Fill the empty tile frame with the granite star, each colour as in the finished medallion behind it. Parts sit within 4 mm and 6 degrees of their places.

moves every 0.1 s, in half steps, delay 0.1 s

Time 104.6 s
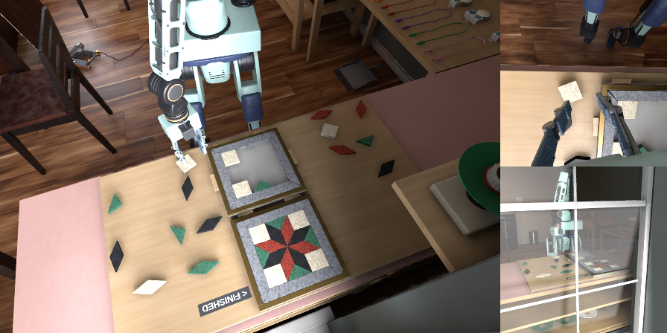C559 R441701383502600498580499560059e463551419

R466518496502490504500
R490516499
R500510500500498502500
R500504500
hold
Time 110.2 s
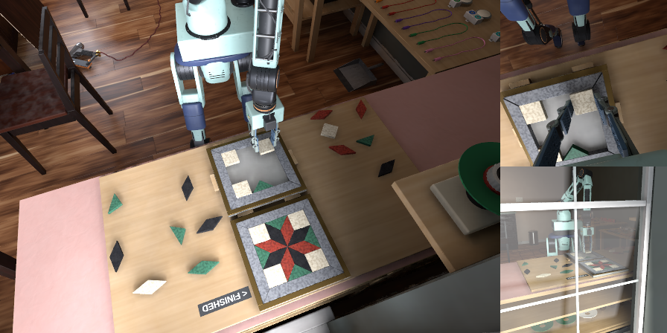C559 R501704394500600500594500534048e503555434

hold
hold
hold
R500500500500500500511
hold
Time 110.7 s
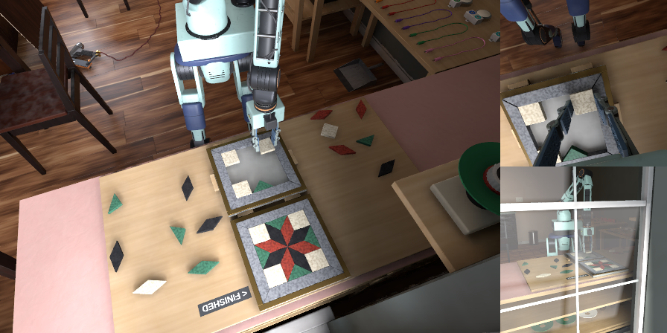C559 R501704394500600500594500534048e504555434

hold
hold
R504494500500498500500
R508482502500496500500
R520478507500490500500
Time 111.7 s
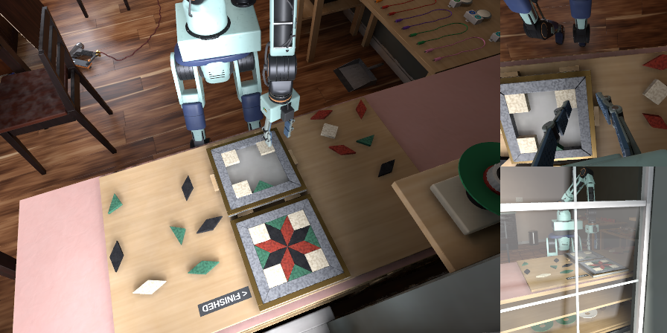C559 R514700398500600500586500552059e507553442

R579500525500466500500
R579500525500466500500
R577500525500466500500
R579500525500466498500
R577502525500468498500
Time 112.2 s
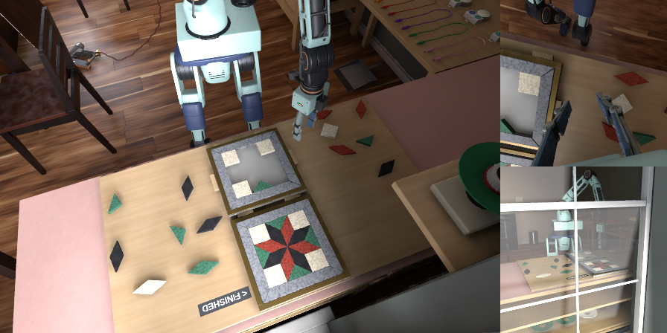C559 R535700405499600499564501576059e516556450

R577504525500468500500
R571508522500470500500e527522518
R557514517500474498500e525524510
R537516512500482498500
R518518505500490498500
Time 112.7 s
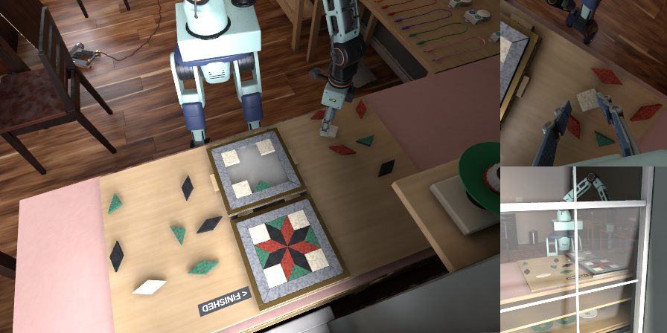C559 R555702411499600500540501592059e523562455

R506514500
hold
R498500500500500500500
R498500500
hold
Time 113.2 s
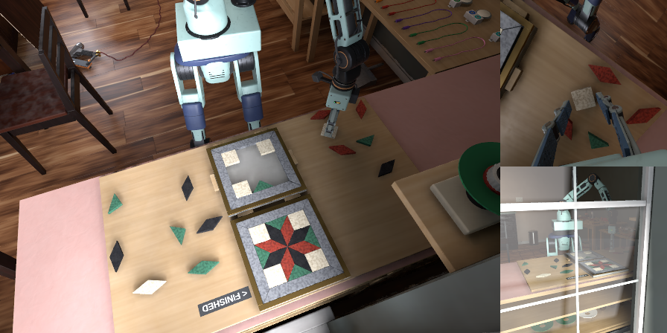C559 R557705411500600500535500593059e525564454

hold
R500504500
R500510500
R500518500
R500522500
R500518500
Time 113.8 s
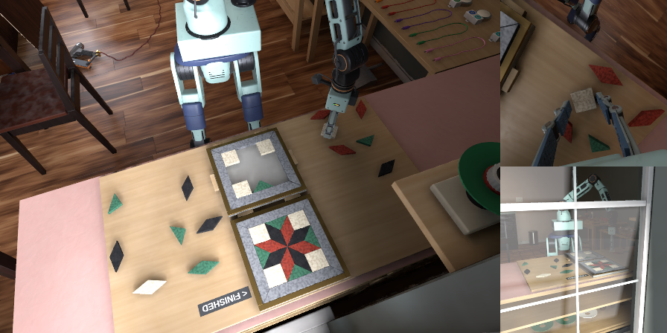C559 R557707411500600500536500593059e525565453

R500510500
hold
hold
R500500500500500500481
hold
hold
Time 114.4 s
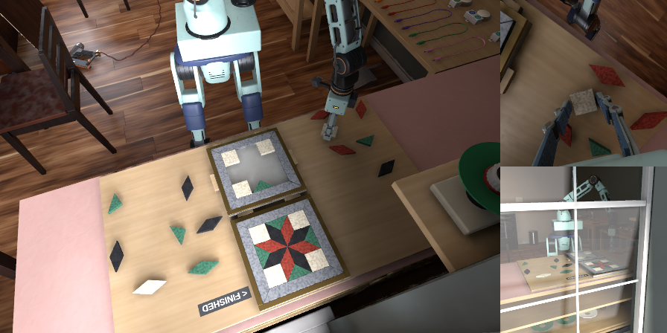C559 R557709411500600500536500593056e526567452

hold
hold
hold
R500496500
R500484500
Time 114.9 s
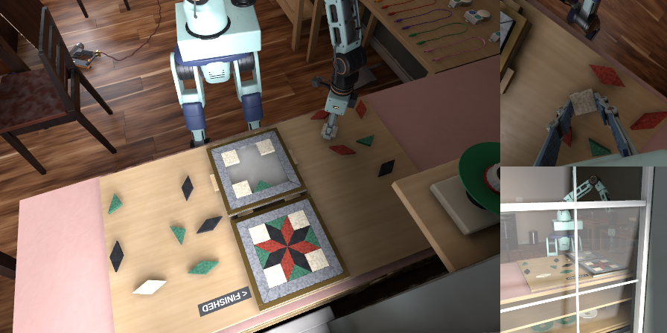C559 R557709411500600500536500593048e526567452

R498468498500496500500
R487458487500490500500
R471454474500484500500
R455466455502478500500
R439480440500474500500
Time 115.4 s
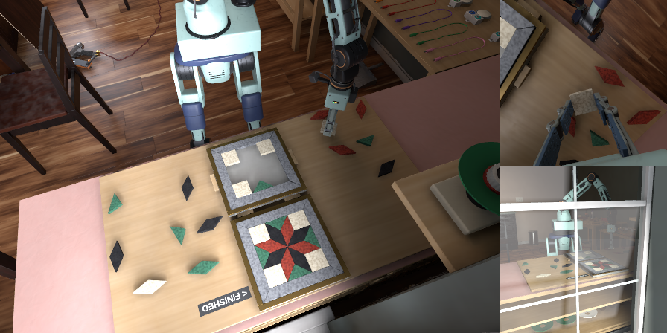C559 R554701408500600499529500596048e521560452

R432492432500472500500
R432498432500472502500
R432500432500472502500e467502452
R432500432500472500500e465502452
R432500432498472500500
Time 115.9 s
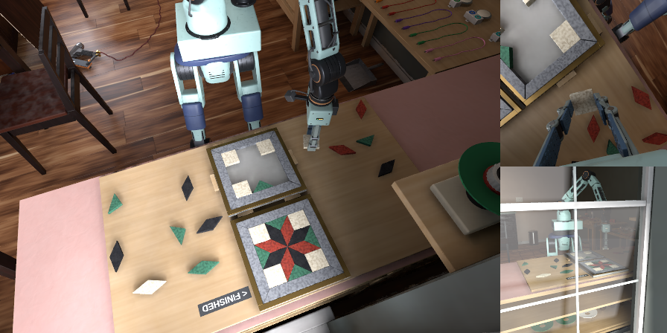C559 R536698391500600500502500600048e510558438

R432500432498472502500
R432500432500472502500
R434502432500474500500
R441506440498478500500
R455510455498482500500
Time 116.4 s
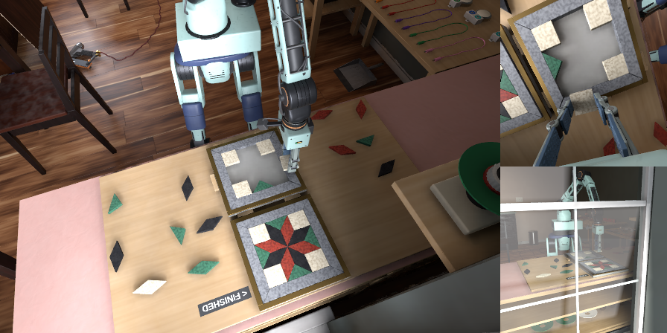C559 R517698372500600500476500597048e499560424

R473512474498488500500
R490514491500494500500
R498510498
hold
hold
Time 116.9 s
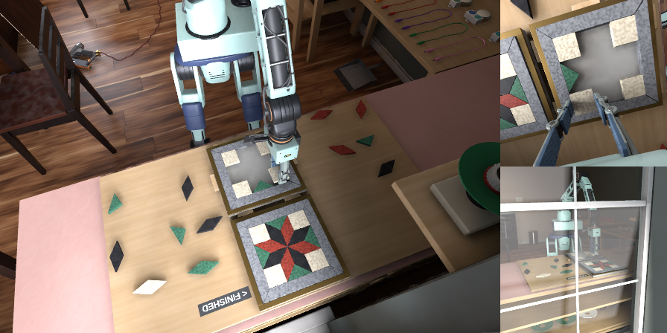C559 R510702366500600500467500594048e494562419

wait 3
R500502500
R500506500
R500508500
R500510500
R500510500
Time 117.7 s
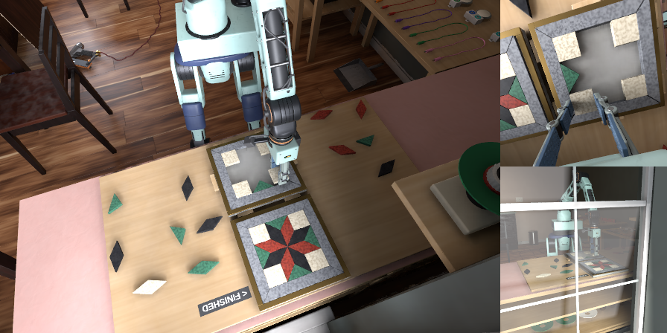C559 R510703365500600500467500594048e494563418

R502508500
R504502496
R506500496
R504500498
hold
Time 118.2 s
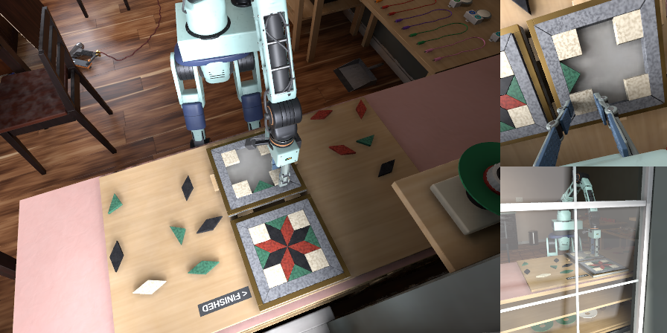C559 R511704365500600500467500594048e495564417

hold
hold
R502500500500500500510
R502500500500500500508
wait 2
R500498500
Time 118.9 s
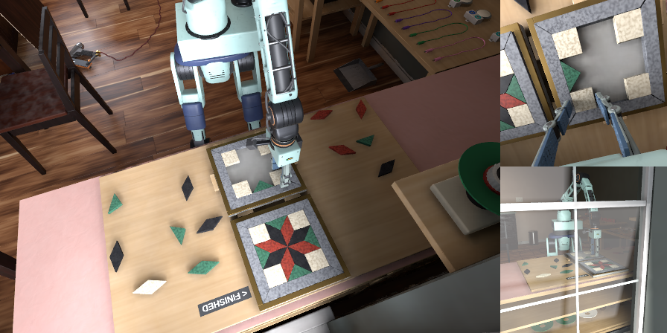C559 R512704365500600500467500594056e495565417

R506488502
R516478507
R535478516
R557488525e532496528
R576494535e544502533
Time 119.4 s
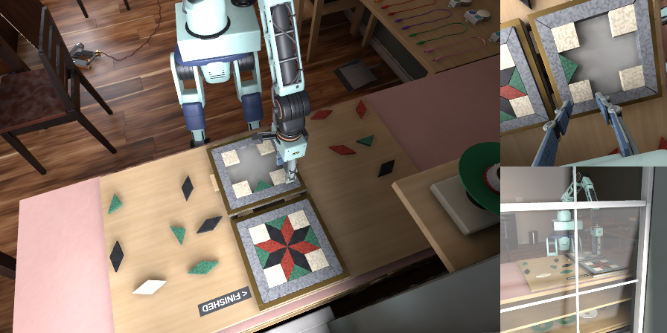C559 R517700367500600500467500594056e497562420

R586498539e546506533
R592500541e546508531
R594500542e546512531
R592500541e544514533
R590500541e540516530
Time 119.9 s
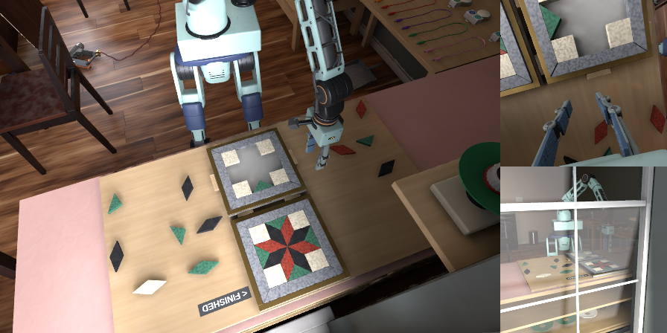C559 R542700378499600500467500594056e509564429

R590500541e540518530
R590500539e540522530
R592500539e538524530
R592500541500498498500e538528528
R592502541e538530528
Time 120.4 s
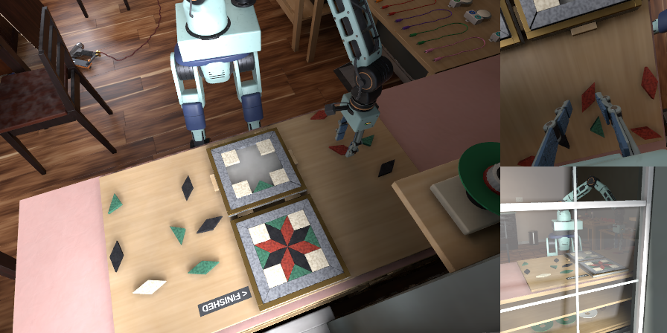C559 R567700389499600500467500594056e521570438

R588504541
R574510534
R559516525
R531520514
R512518505
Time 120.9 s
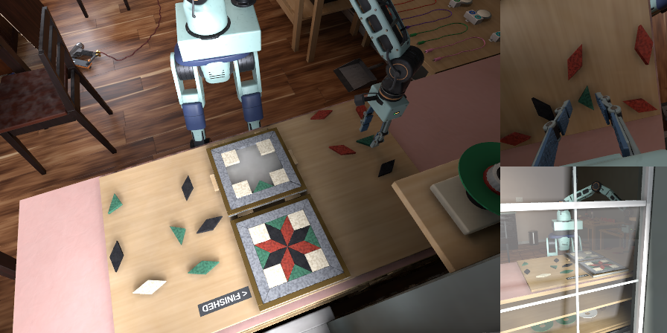C559 R587703398500600500466500594056e531580444

R502510500
hold
hold
hold
hold
R500504498
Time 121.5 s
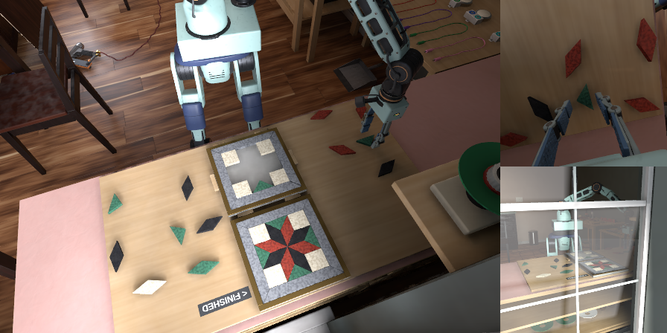C559 R587705399500600500466500594056e532582444

R500510498
R500518500
R500524502
R500518500
R500510498
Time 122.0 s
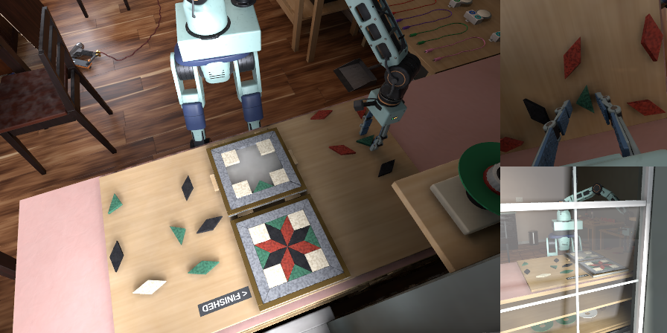C559 R587709399500600500466500594056e532584443

hold
hold
hold
R500500502500500500469
hold
R500500500
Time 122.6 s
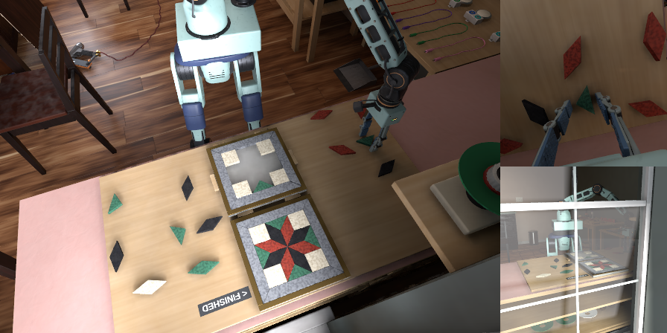C559 R587710398500600500466500594053e532585443

hold
hold
hold
hold
hold
